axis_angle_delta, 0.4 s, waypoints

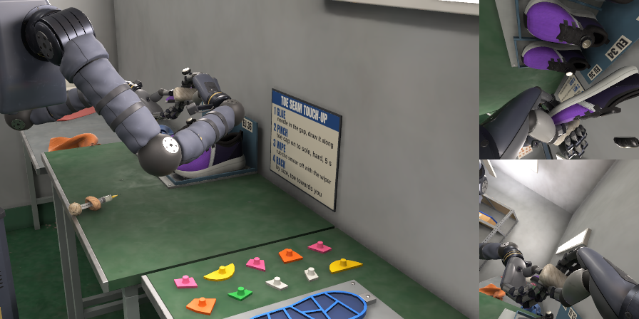R 487 -133 1136, 14 89 -43, 20 40 90, 32, tips 17 22 124, 20 69 126, 4 68 126, -12 67 121, -28 64 110. L 490 -92 1110, 44 -83 36, -9 35 93, 17, tips 15 -31 123, 21 -64 125, 5 -63 124, -13 -59 121, -28 -62 109. Base. Camera -532 -1351 1504, 67 66 -34, 70 -71 0

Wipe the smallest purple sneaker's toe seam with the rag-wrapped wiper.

right position: 0.5 0.0 0.0; rotation: -0.19 0.38 0.90 1.3; gripper: 1.7; thumb: 0.0 2.9 -0.9; index: 0.0 -1.7 -0.5; middle: 0.0 -0.9 -0.3; ring: 0.1 -0.4 0.0; little: 0.0 0.0 0.0
left position: -0.1 -0.2 0.3; rotation: -0.68 -0.58 -0.46 0.5; gripper: 0.2; thumb: -0.1 -2.6 -1.1; index: -0.1 1.7 -0.6; middle: 0.0 1.2 -0.5; ring: 0.0 0.2 0.0; little: 0.0 -0.1 0.0
base: 0.0 0.0 0.0
